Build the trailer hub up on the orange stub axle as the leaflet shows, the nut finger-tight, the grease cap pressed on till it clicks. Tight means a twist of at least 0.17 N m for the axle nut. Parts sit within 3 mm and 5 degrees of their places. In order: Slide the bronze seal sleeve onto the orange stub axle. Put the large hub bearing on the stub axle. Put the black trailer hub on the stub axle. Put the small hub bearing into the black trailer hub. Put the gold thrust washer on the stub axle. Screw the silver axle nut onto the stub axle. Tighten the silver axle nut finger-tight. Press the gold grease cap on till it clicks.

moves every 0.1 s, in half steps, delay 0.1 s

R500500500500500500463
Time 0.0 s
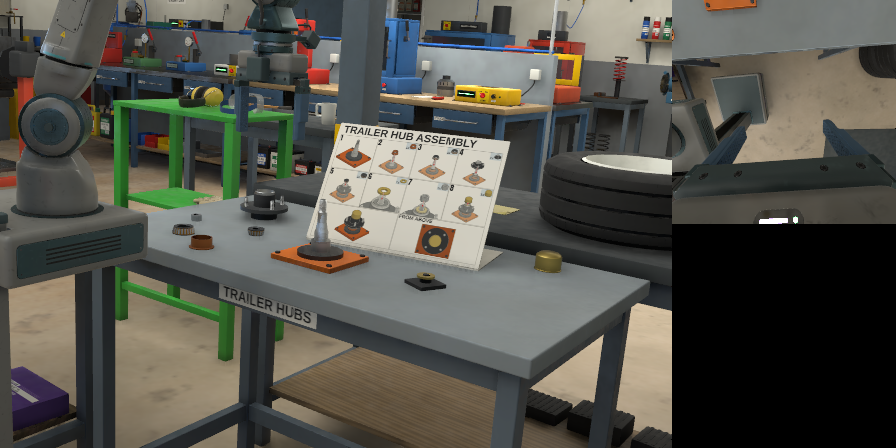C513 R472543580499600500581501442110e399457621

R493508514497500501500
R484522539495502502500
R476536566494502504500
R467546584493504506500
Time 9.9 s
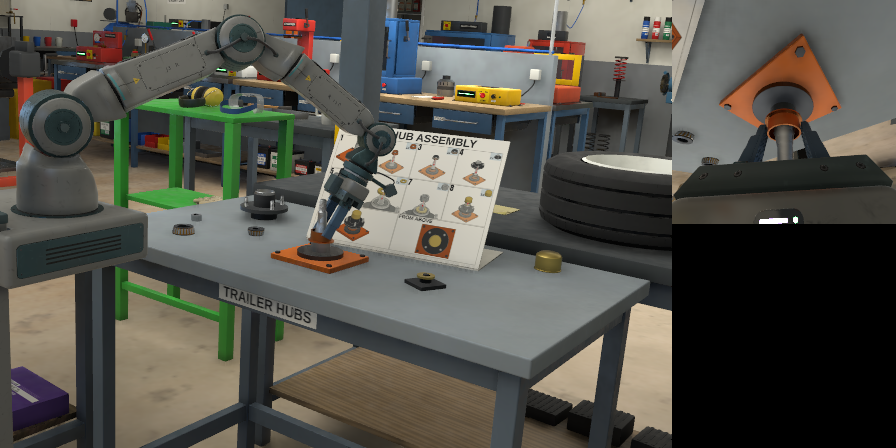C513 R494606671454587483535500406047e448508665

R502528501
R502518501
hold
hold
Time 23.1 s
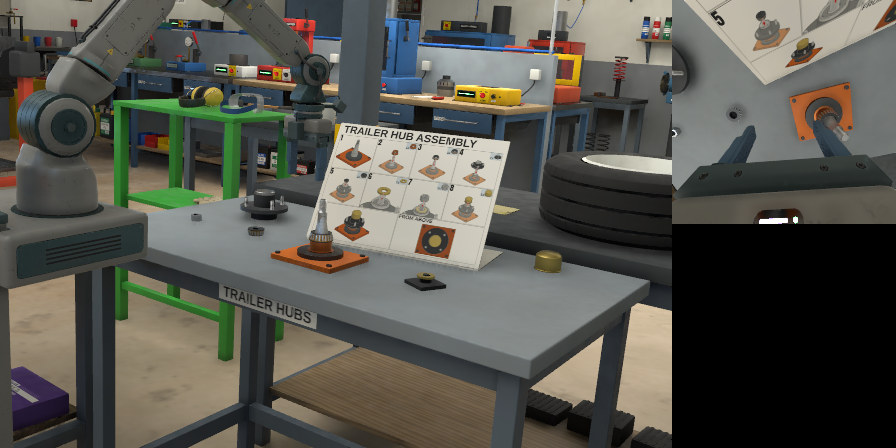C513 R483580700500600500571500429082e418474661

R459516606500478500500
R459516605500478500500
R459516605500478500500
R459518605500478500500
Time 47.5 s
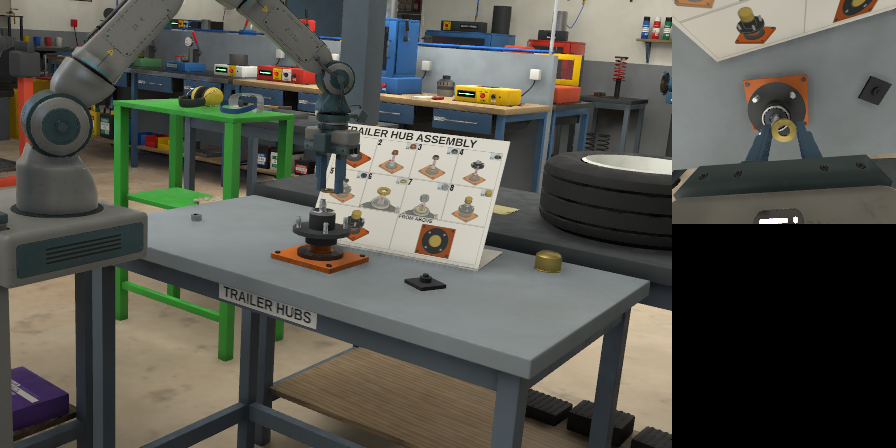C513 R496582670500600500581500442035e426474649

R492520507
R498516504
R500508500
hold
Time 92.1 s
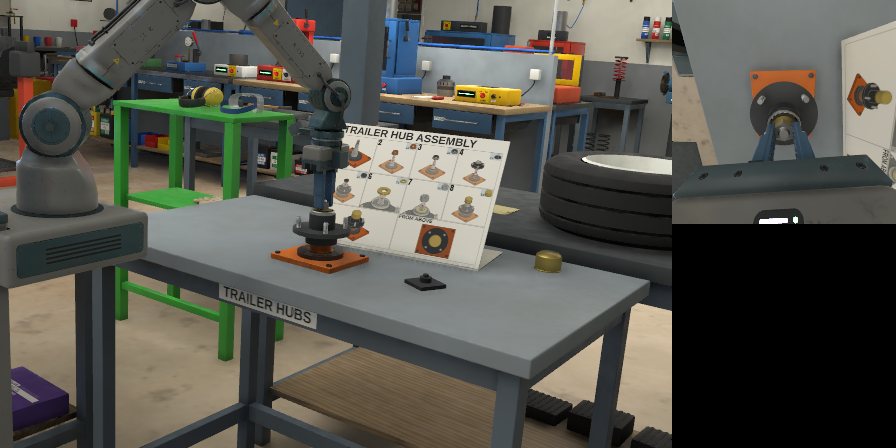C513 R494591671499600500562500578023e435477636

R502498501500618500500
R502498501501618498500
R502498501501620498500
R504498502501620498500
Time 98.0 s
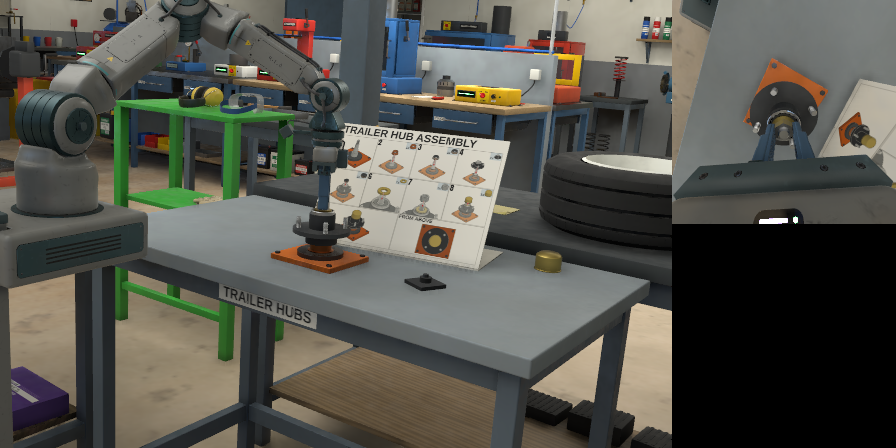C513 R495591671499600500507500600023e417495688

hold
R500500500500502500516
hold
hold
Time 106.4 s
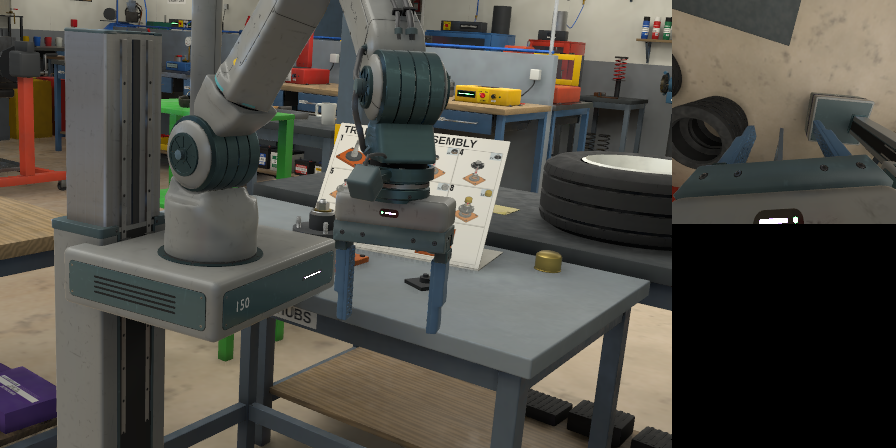C513 R516572443500600499405501532082e493472520

B537500500
B528500500
B518500500
hold
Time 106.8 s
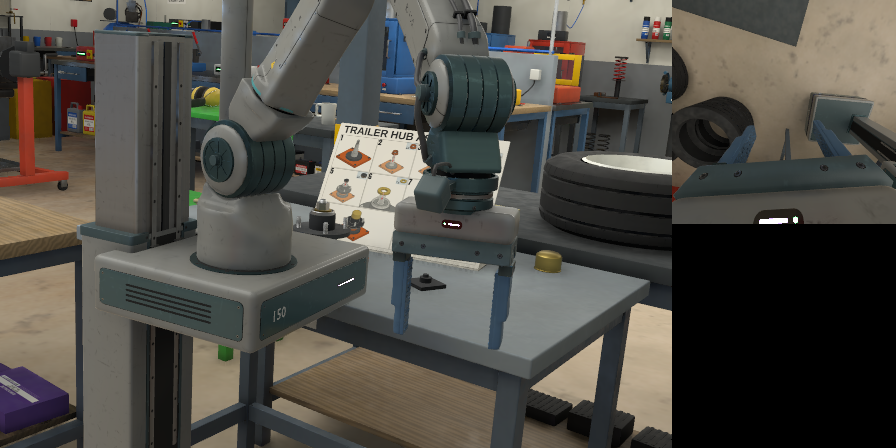C513 R529572436500600499405501533082e507472512

B502500504
B500500511
B501500521
R504500500 B502500530
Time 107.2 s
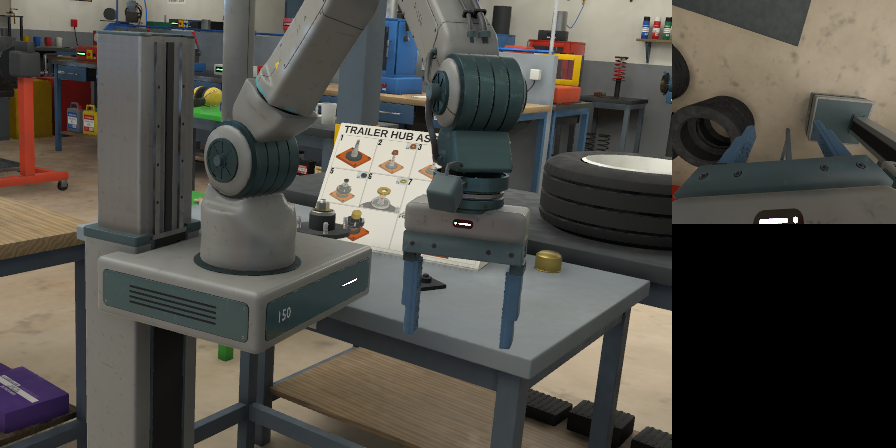C513 R531572437501600499405501531082e509472512

B503500538
R502500501 B504500545
B504500552
R502500501 B505500559
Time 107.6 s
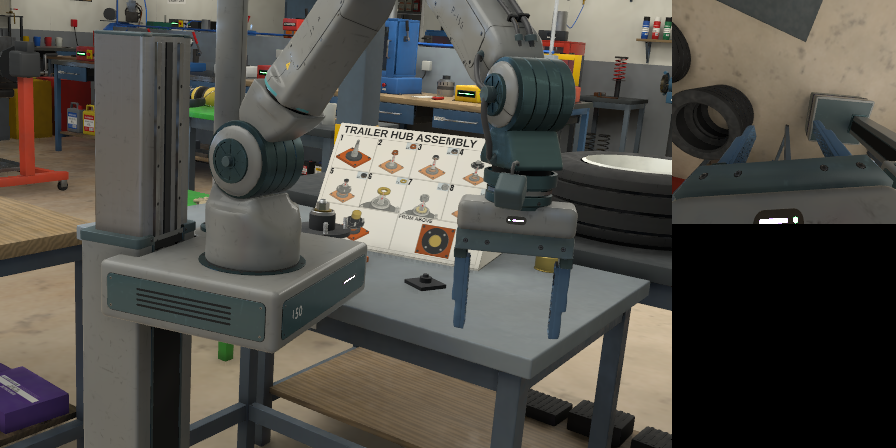C513 R546572446501600499402501520082e515472517

B505500565
B506500571
B506500576
B507500581
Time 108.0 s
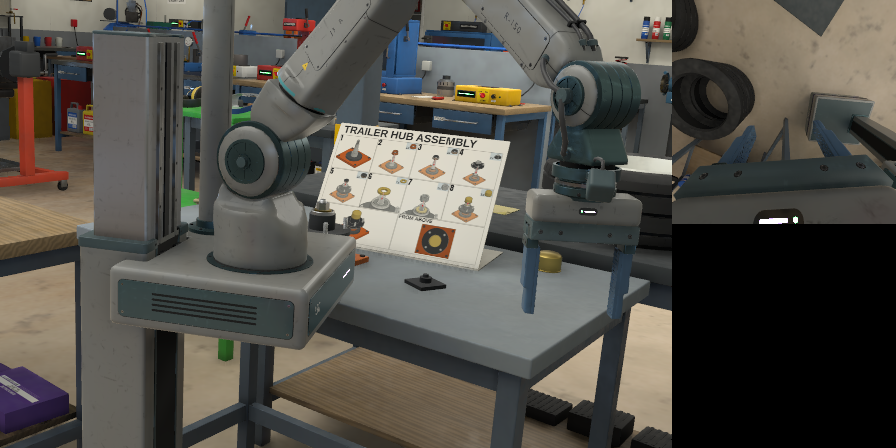C513 R568572464501600499400501502082e523472527

R501500502 B507500585
B507500588
B507500590
B507500591
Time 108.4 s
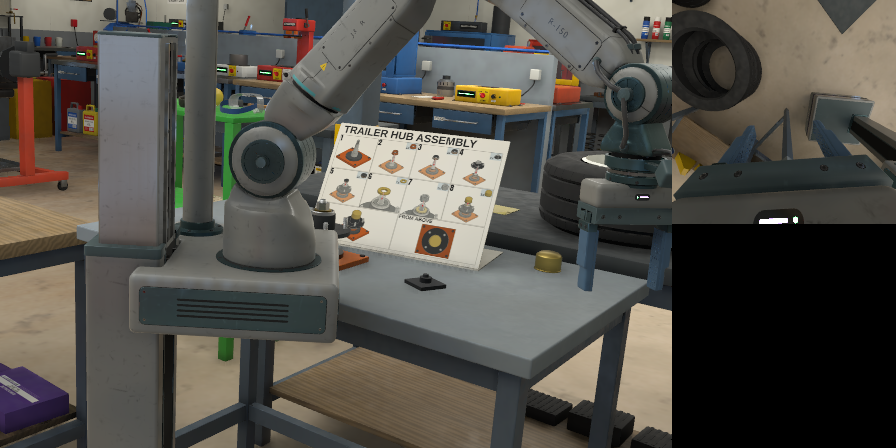C513 R590572492501600500402501479082e531472543

B507500591
B507500591
B508500590
B508500588
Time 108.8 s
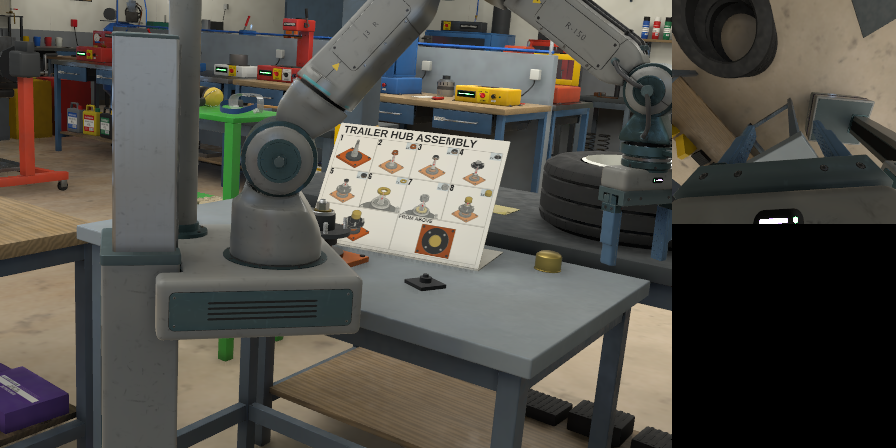C513 R605572526501600500411501455082e536472561

B507500585
B506500581
B506500576
B506500571
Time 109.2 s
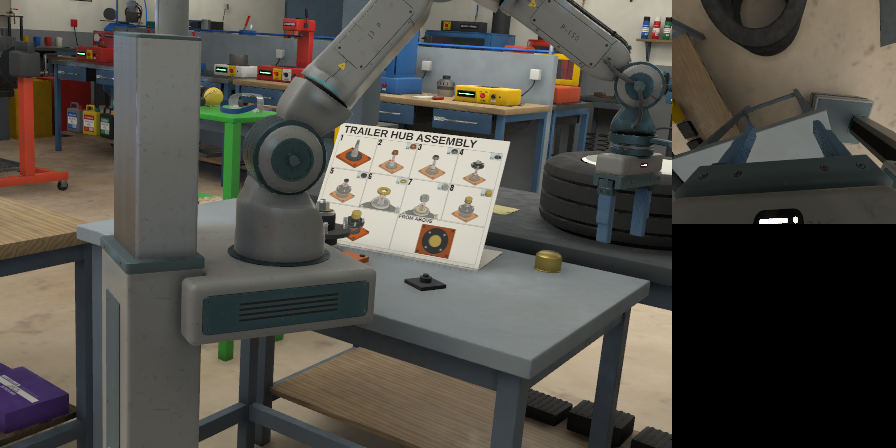C513 R611572561501600500423501436082e536472579

R500500498 B506500565
B505500558
B504500550
B504500543
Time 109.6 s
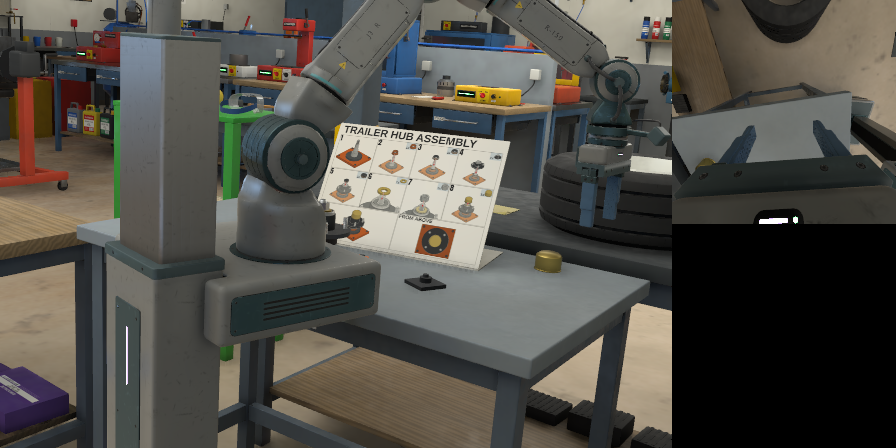C513 R611572587501600500436501423082e533472593

B503500535
R500500498 B503500527
B502500518
R501500496 B501500509
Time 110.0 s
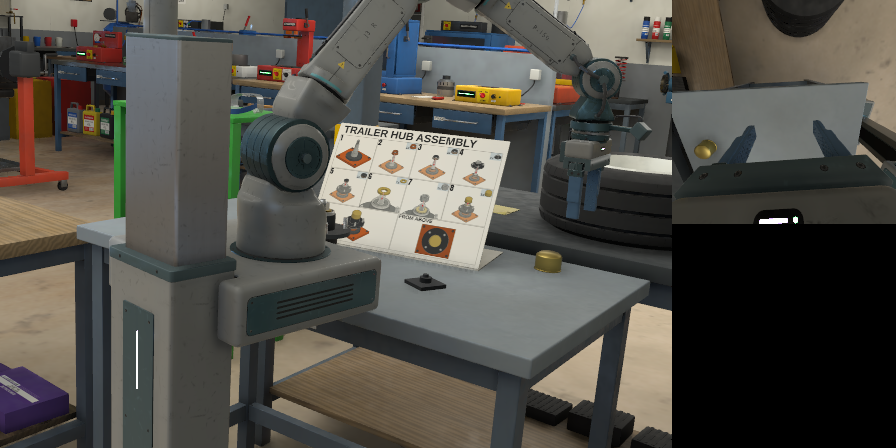C513 R608572601501600500444501417082e530472601

hold
hold
hold
hold
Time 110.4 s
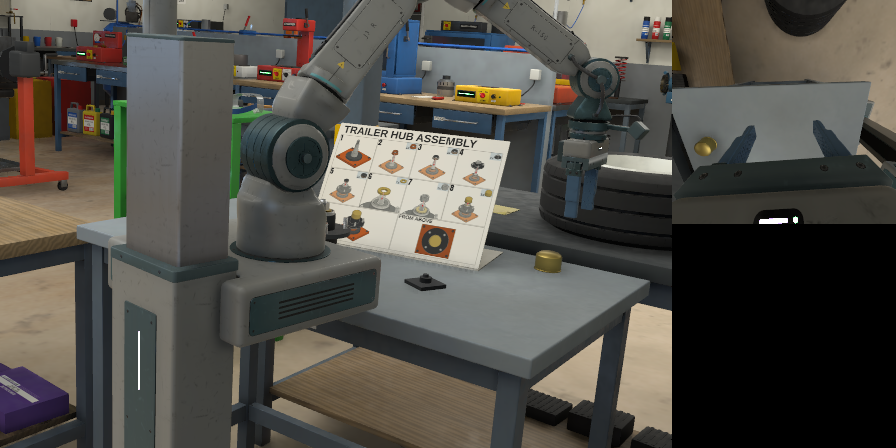C513 R608572603501600500444501417082e530472602

R504506522499490502500 B500500500
R507514546499480502500
R511522572499470502500
R513524586500464500500
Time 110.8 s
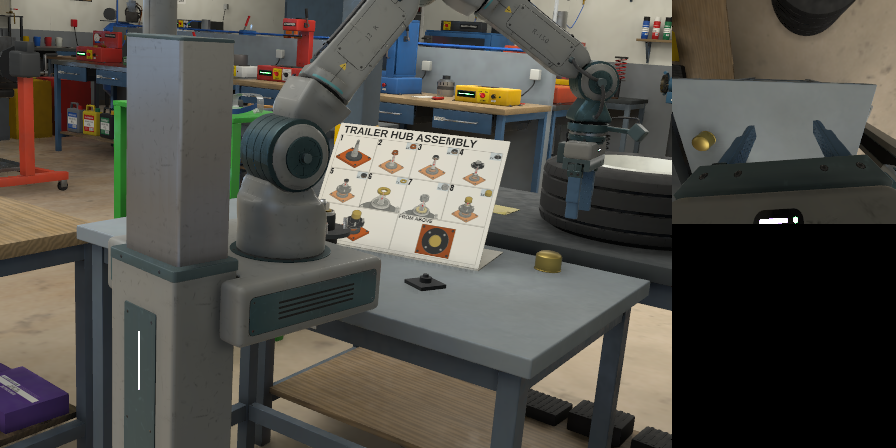C513 R609574608500600500452500412082e531473603

R514526592500462500500
R513528594500460500500
R513528594500460500500
R514526592501460498500
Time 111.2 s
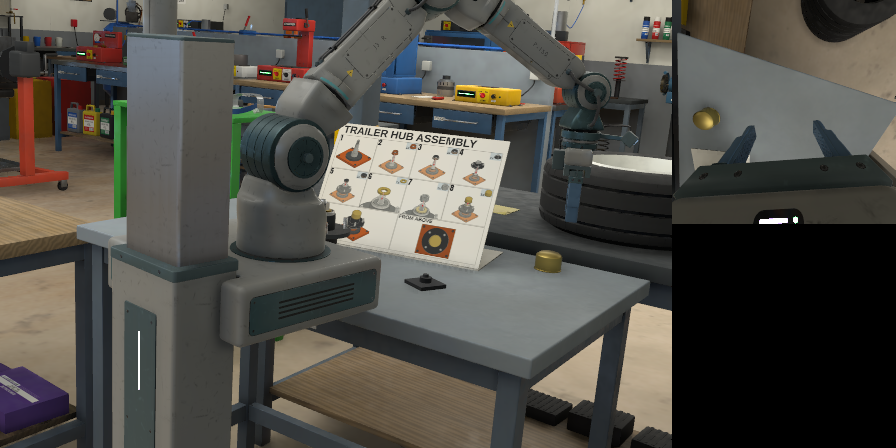C513 R612579627500600500477500403082e535479610

R514526592501462498500
R514526592500462500500
R514528592500462500500
R515528593500460500500
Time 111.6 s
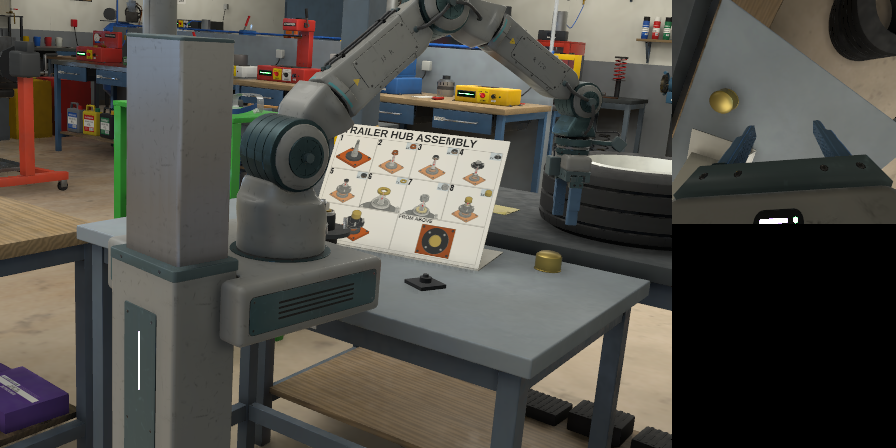C513 R614585646500600500505500400082e539487617

R514526592501460498500
R514526592501460498500
R515530595500462500500
R514536596500464500500
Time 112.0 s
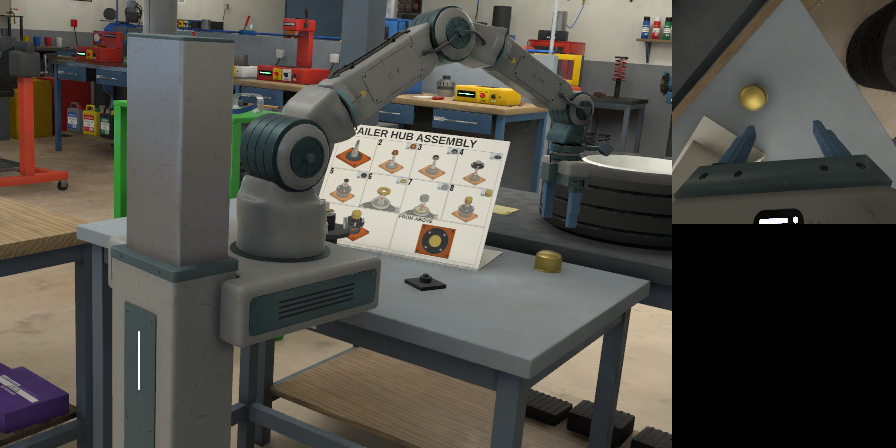C513 R617590664500600500532500405082e544499624

R513542581500464500500
R506540561502466499500
R505532531502474499500
R504522514500482500500
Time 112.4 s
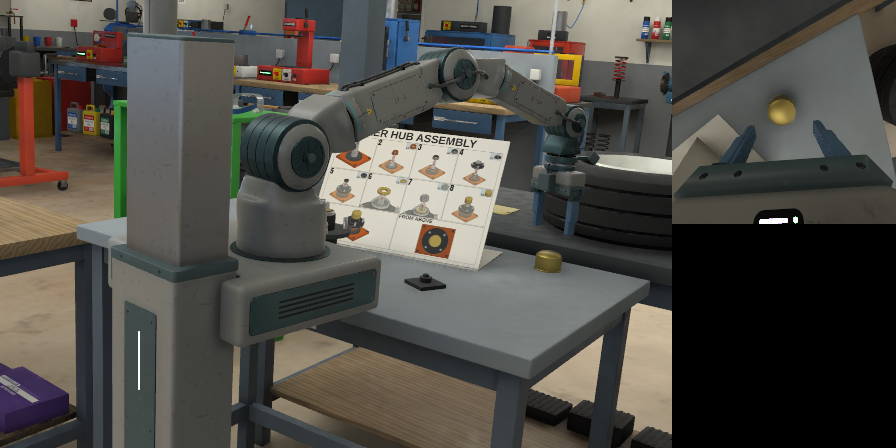C513 R619598679500600500554500416082e548516631

R503514505500488500500
R499510502
hold
R500502500500498500500
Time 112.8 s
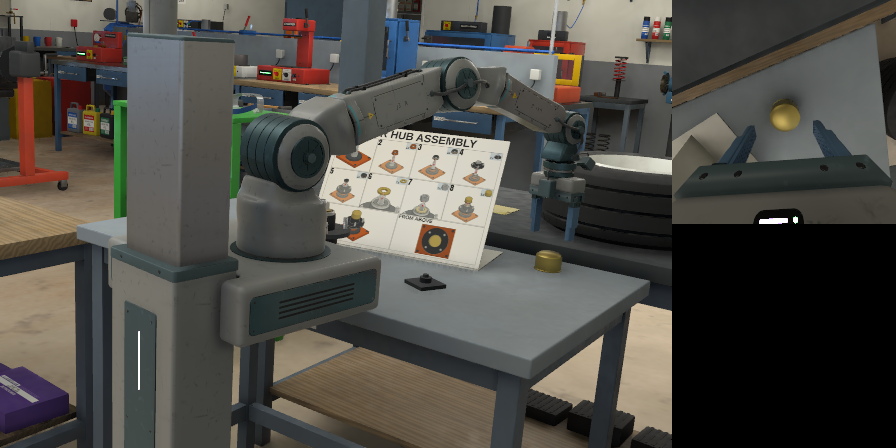C513 R619601680500600500560500420082e550520631

hold
hold
hold
R499520496
R499542496500500500490
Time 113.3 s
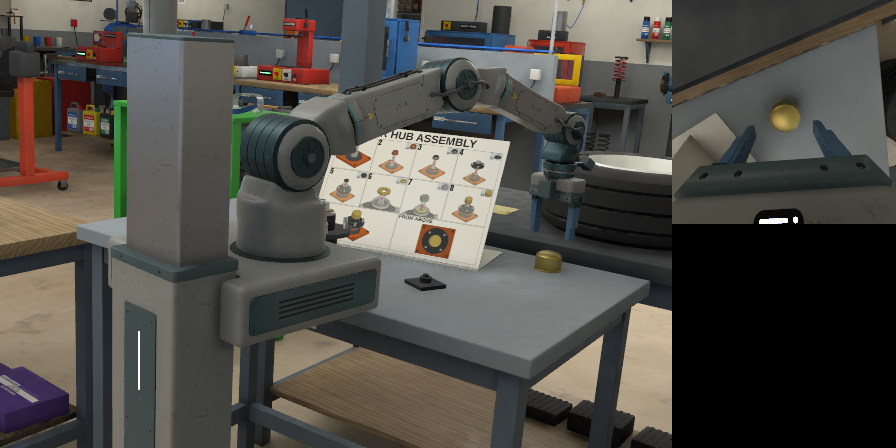C513 R620601680500600500561500421082e550521631

R499556496
R499554498
R499550498
R501542498
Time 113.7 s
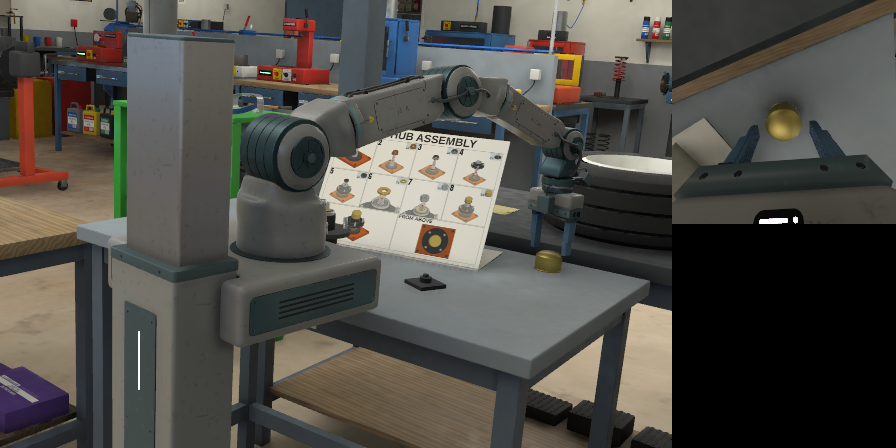C513 R619611679500600500561500421072e551525632

R500526500
hold
hold
hold
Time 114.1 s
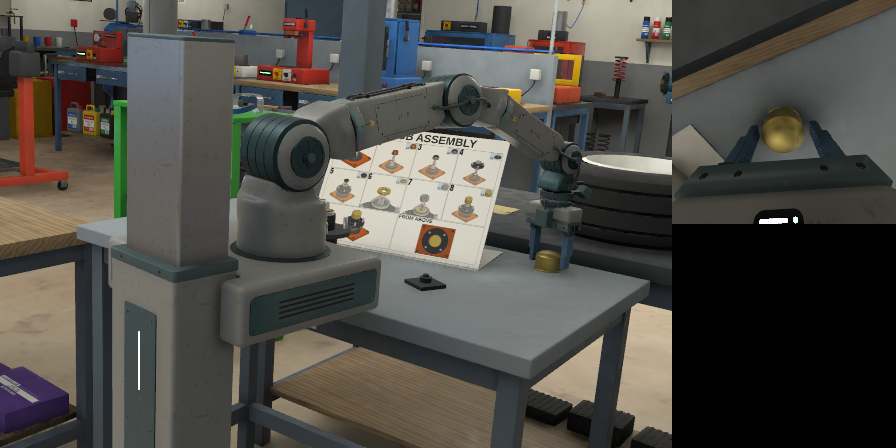C513 R619617679500600500561500421072e551528632

R500500500500500500460
R500500500500500500460
R500500500500500500460
R500500500500500500490
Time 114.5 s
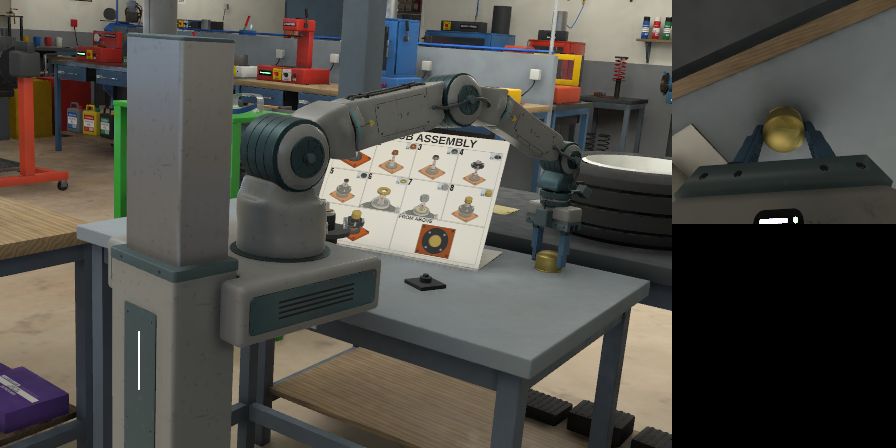C513 R619617679500600500561500421056e551528632

R500500500500500500490
R500500500500500500490
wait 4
R485478487500496500500
R468454475500490500500
R450426464501486498500
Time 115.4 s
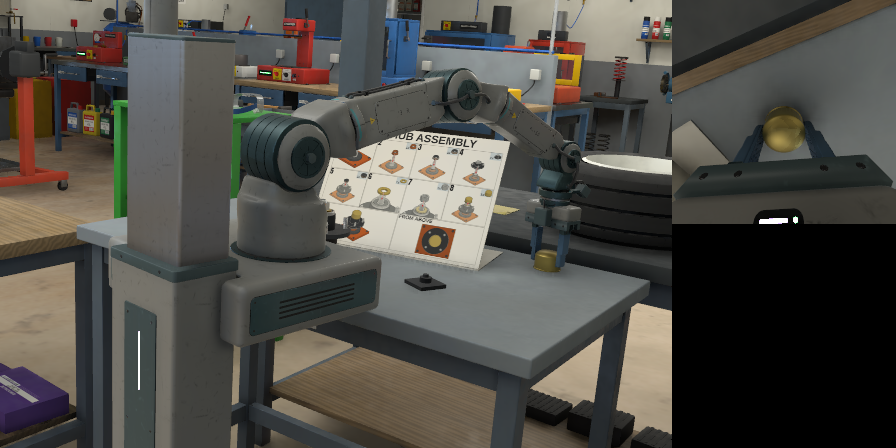C513 R618615678500600500562500422056e551525632

R438418458500484500500
R429416459499482502500
R420422461499482502500
R409432470498480501500
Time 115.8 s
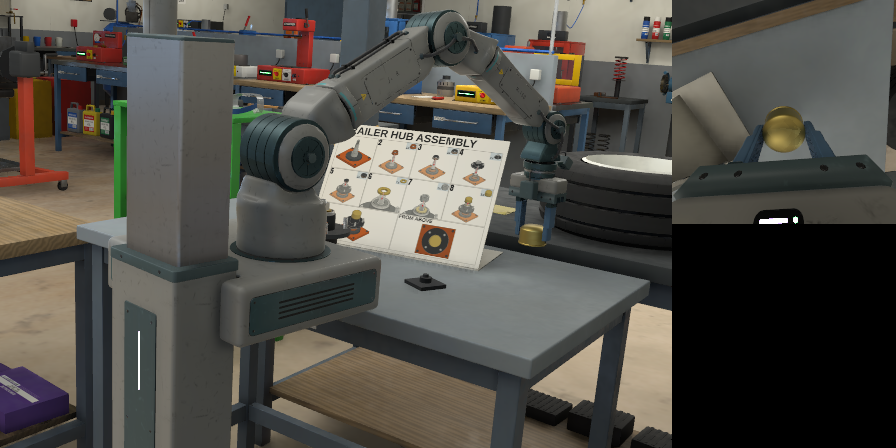C513 R605599670500600501571500430056e542500627

R400442478498480499500
R393454486499480502500
R389464493499480502500
R387474499499482502500
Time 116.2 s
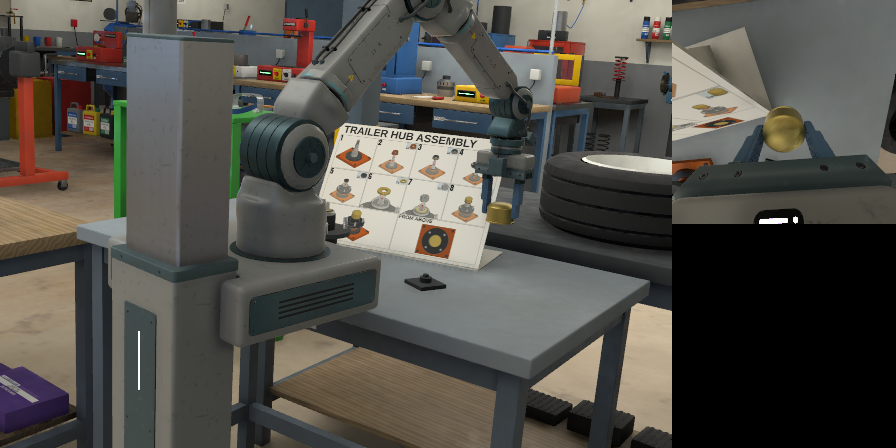C513 R584588666500600501580500440056e529481620

R383480506500482500500
R383484508500482500500
R383486508498482501500
R384486508498482501500
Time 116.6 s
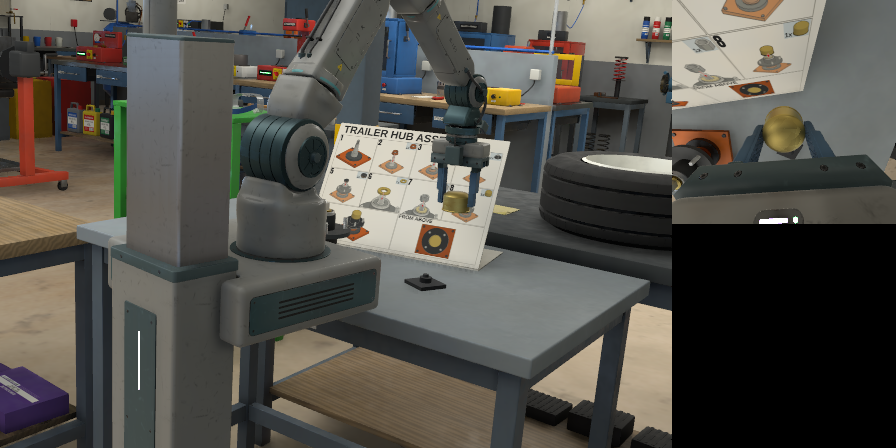C513 R561584667501600501587500451056e515470616

R384486508499482502500
R384486508500482500500
R383486506500484500500
R383486508499482502500
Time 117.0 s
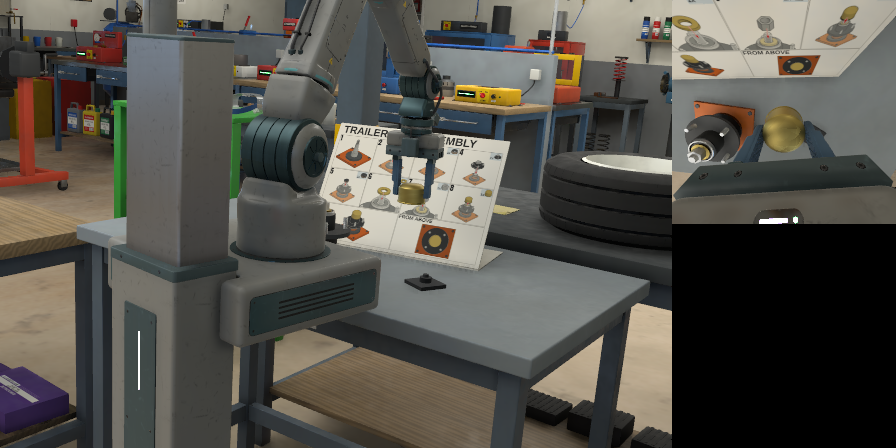C513 R537581668501600500593499463056e504464612

R383486508499482502500
R384488508499482502500
R384488508500482500500
R389488508500484500500
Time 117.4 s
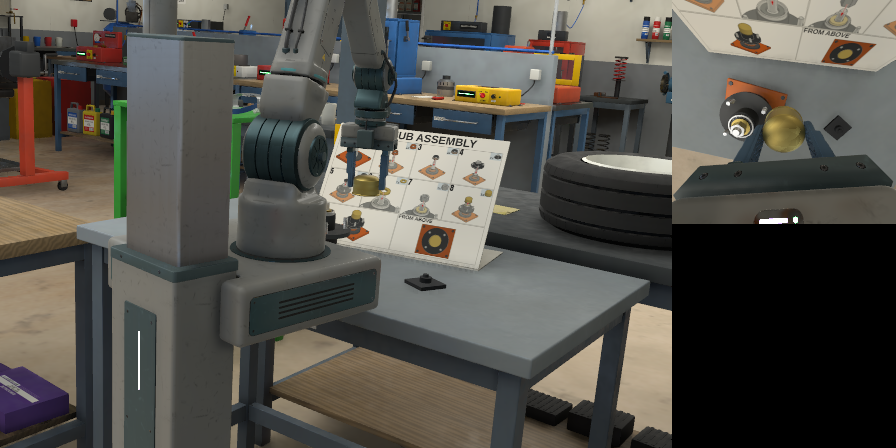C513 R514578669500600500597500474056e494460608

R400494507500486500500
R427506505499488502500
R457520504
R483522501
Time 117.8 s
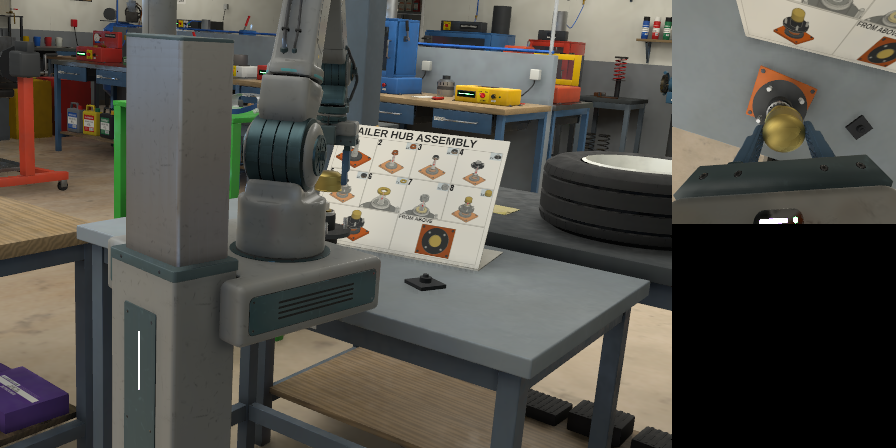C513 R496578670500600500599500484056e487459606

R494516500
R500508500
hold
hold
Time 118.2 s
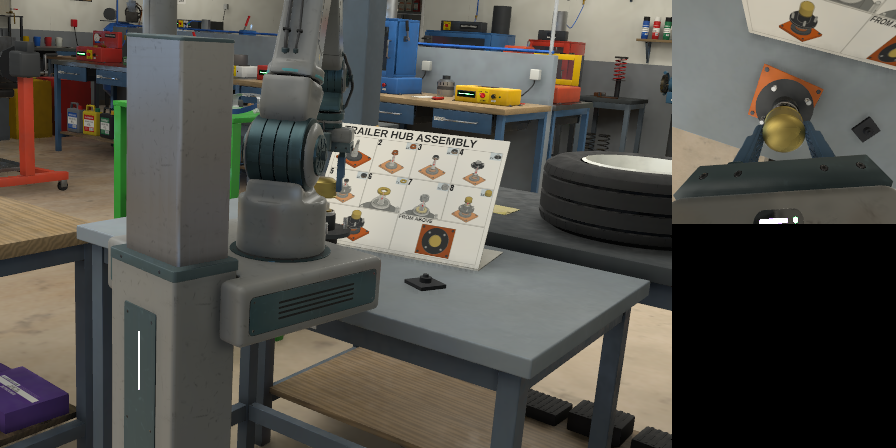C513 R494581670500600500599500484056e487460609

hold
hold
R504516501
R506530500
R504538499
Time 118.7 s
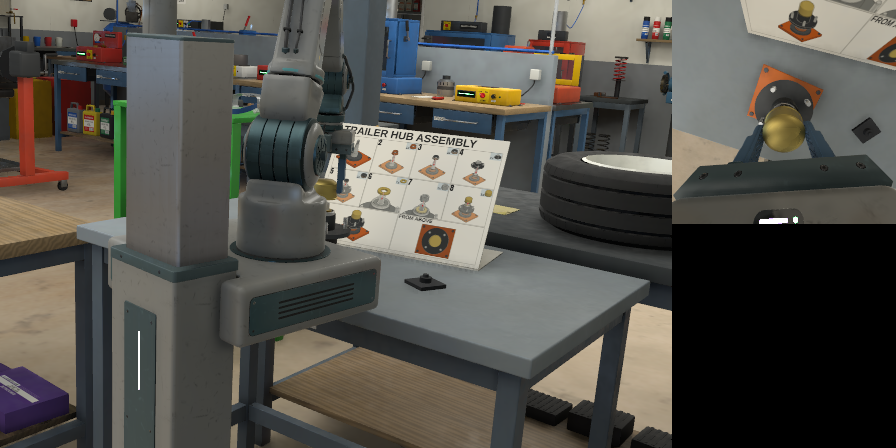C513 R495583671500600500599500484056e488460610

R502534501
R500528500
R500522500
R501520498
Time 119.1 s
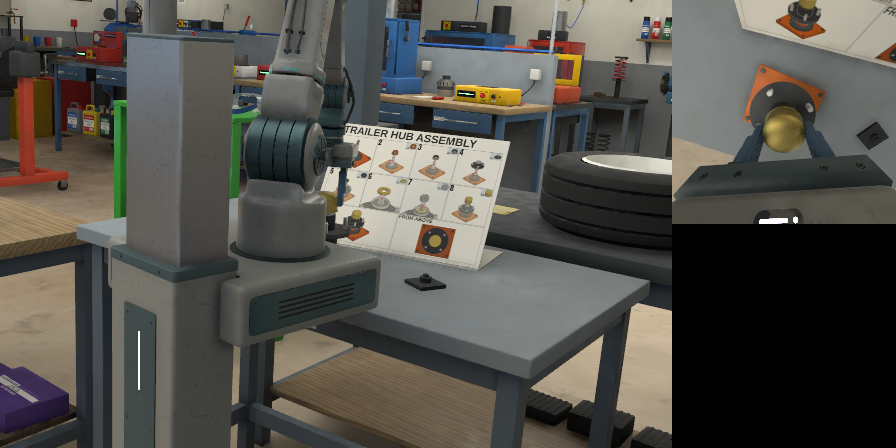C513 R495589671499600500599501484056e489462615

R499524498501498498500
R499522498499498498500
R501518498499498498490
R501518498499500498490
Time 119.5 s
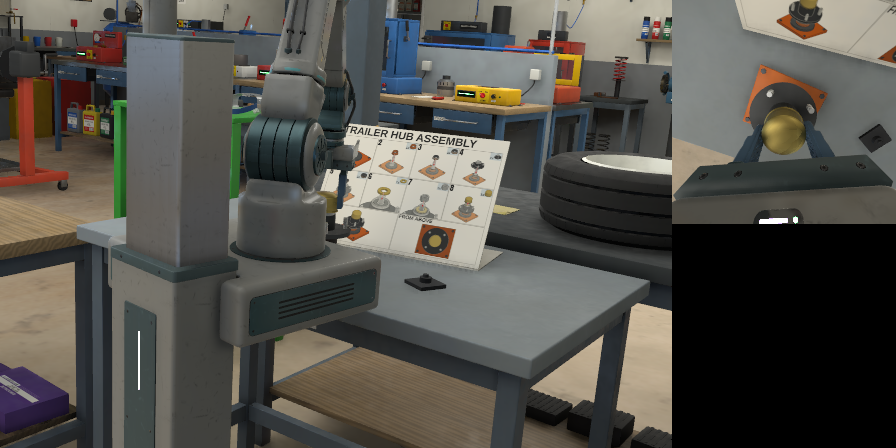C513 R495590671499600501599501484055e490463615

R501518498499500498490
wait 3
R501520498
R501522498
R501524498
R501526498
hold
hold
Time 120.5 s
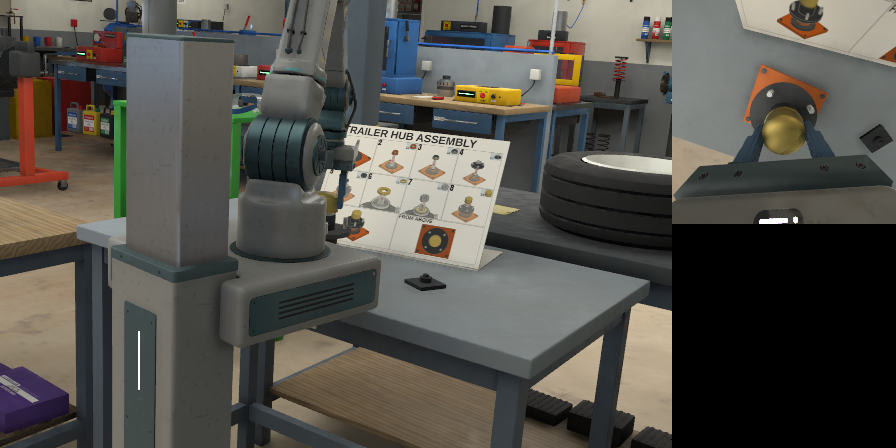C513 R495590671498600501599502484055e491463616

R499528498
hold
R499532498e487510523
hold
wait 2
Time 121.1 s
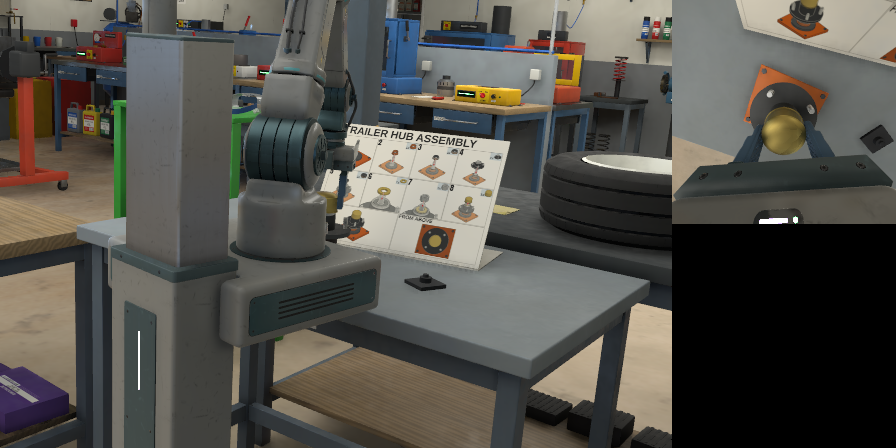C513 R495590671497600501599503484055e490463616

R499522498
R499504498497500495490
R501486498499500496490
R499478497501500498490
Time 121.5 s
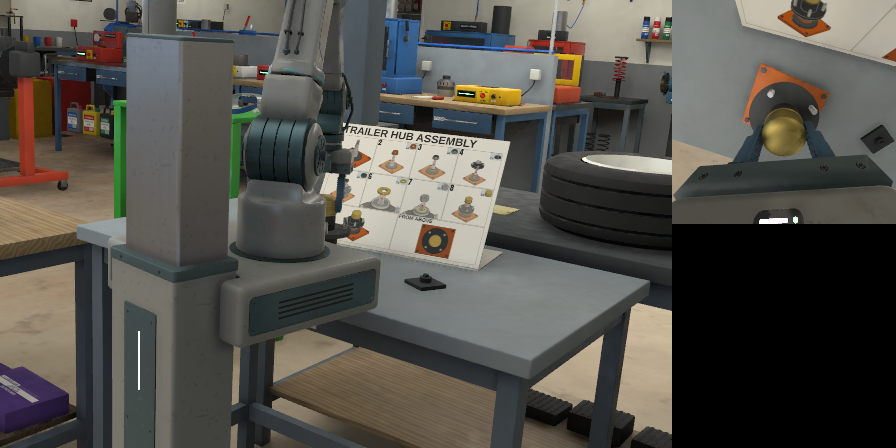C513 R495592671500600500599500484056e489464617

hold
hold
hold
hold
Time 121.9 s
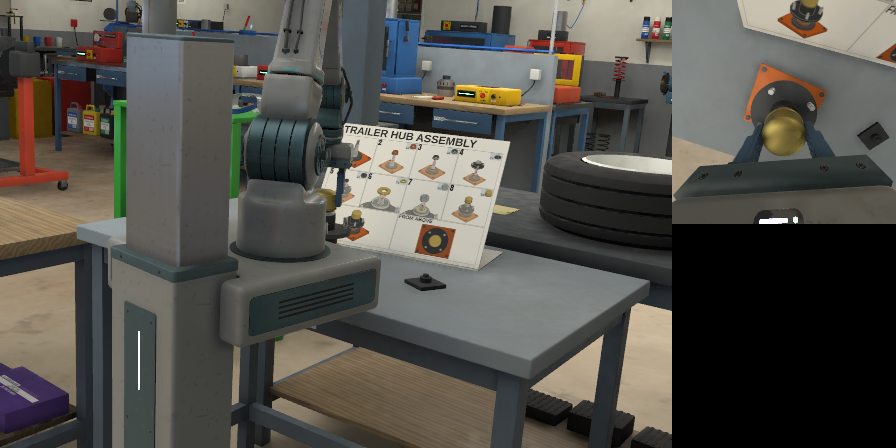C513 R495589670500600500599500484056e488462615

hold
hold
R500500500
hold
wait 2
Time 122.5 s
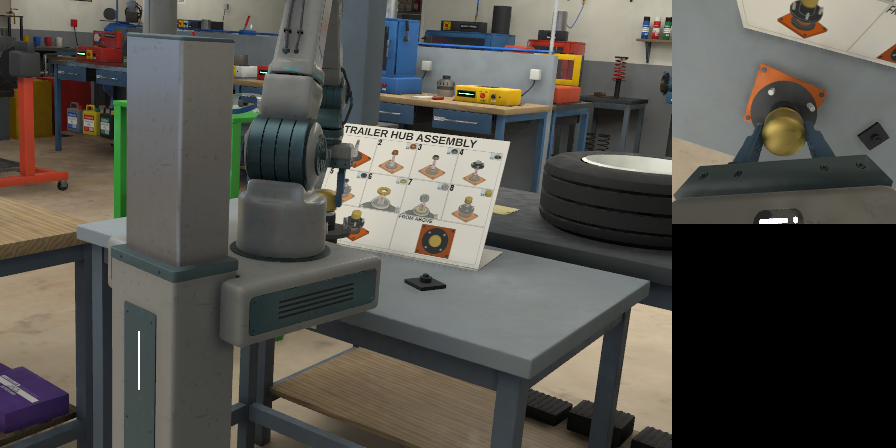C513 R495589670500600500599500484056e488462615

R500504500
R500508500
R500512500
R502512501
R500512500
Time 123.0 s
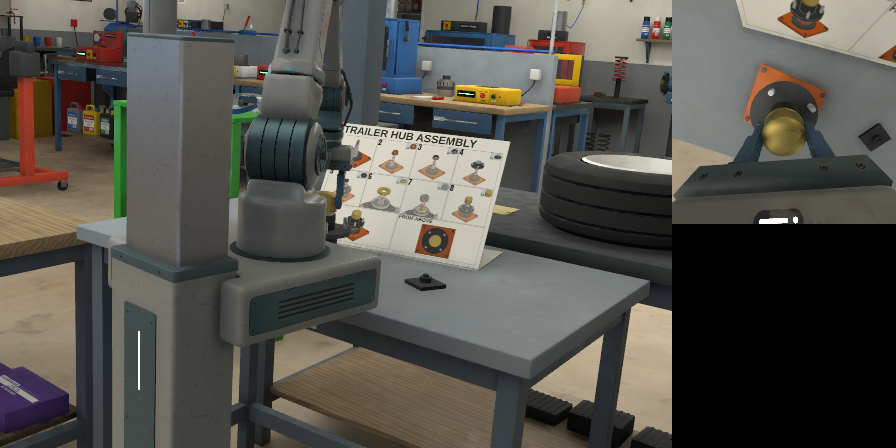C513 R495591671500600500599500484056e488463616

R500512500
R500512500
R500518500
R501520498
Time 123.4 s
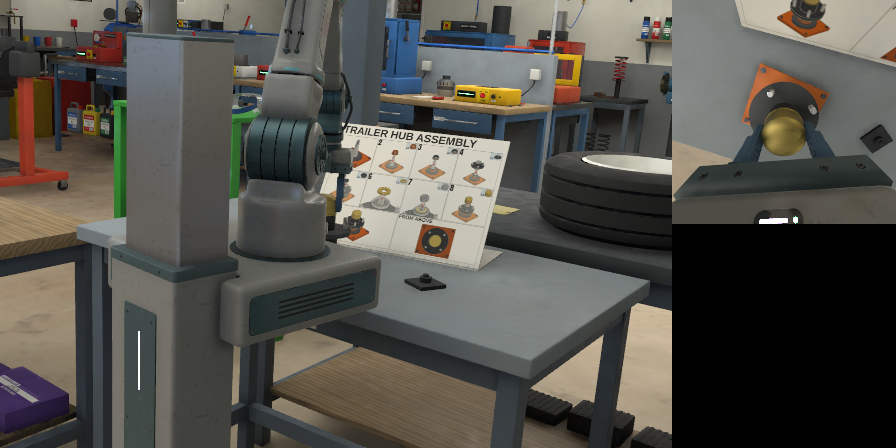C513 R495592671500600500599500484056e488463617

R500500500
hold
hold
hold
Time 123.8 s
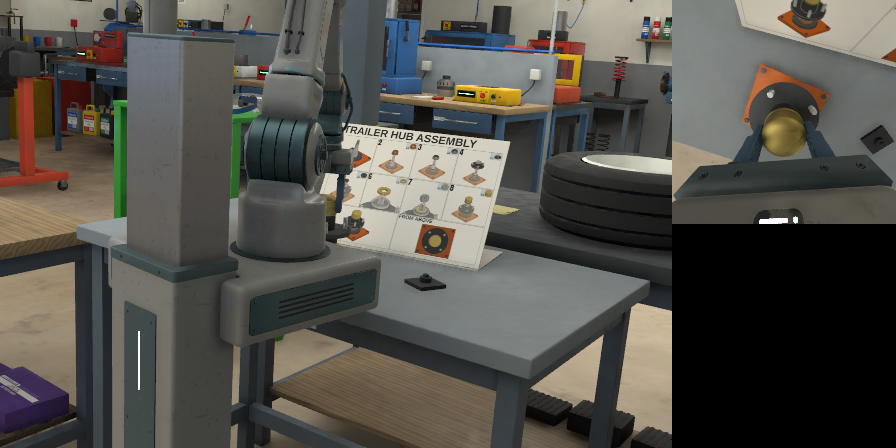C513 R495592671500600501599500485056e488463617

hold
hold
R501498498
R501496498
hold
hold
hold
R501498498500500500500
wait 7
R500500500500500500516
hold
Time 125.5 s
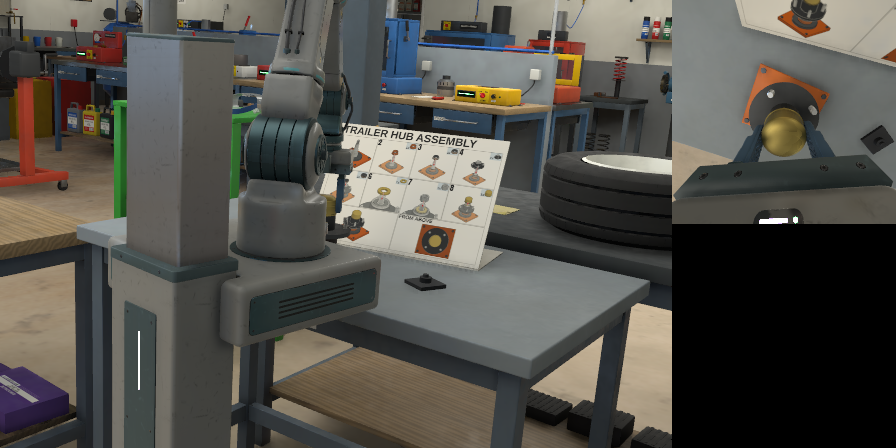C513 R495592671500600501599500485056e488463617

hold
hold
R500494500500500500508
R501470498498500499500
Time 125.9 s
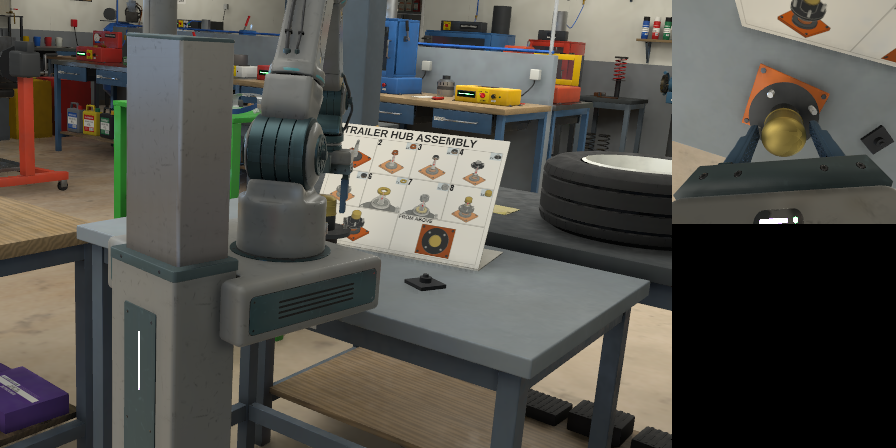C513 R495592671500600501599500485079e488463617

R501442498
R499418498
R498410499
R500420500
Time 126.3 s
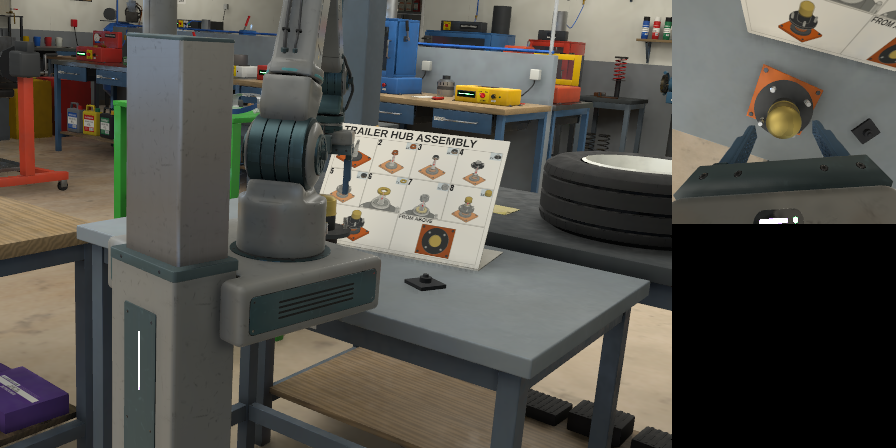C513 R495580671500600500599500485080e487460610

R500440500
R501470498
R500490500
hold
